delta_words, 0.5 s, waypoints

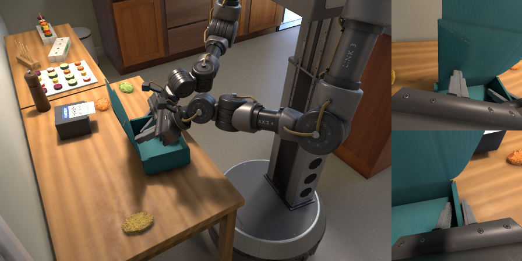R -195 684 821, -66 73 -18, -33 -7 94, 25. L -173 597 667, -87 50 -2, -2 0 100, 0. Base. Camera 707, -1 65 76, 100 2 0

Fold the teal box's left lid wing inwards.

R left 3 down 11 away 2 tipnear 1 tipleft 2 L right 11 down 1 tipaway 2 tipright 3 B500500500
